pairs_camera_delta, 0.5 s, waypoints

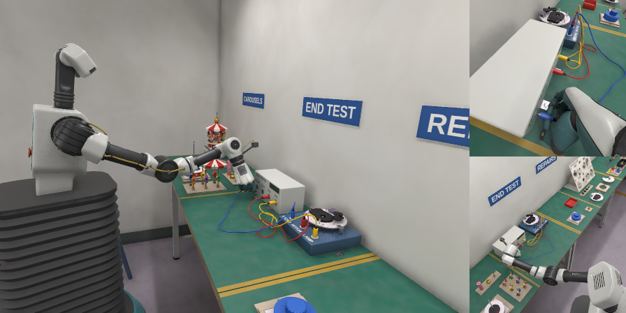R 79 152 1249, 25 74 62, 29 56 -78, 2, tips 18 34 106, 19 57 107, 7 45 63, -10 43 56, -22 42 51. Base. Camera 1281, 3 -97 -25

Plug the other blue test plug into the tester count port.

position x=+9 y=-4 z=+6 rotation rx=+0.1 ry=-0.1 rz=-0.1 grip=-2 thumb thumb_x=+5 thumb_y=+28 thumb_z=-19 index index_x=+5 index_y=-26 index_z=-20 middle middle_x=+0 middle_y=-1 middle_z=+1 ring ring_x=+0 ring_y=+0 ring_z=+0 little little_x=+1 little_y=+0 little_z=+1
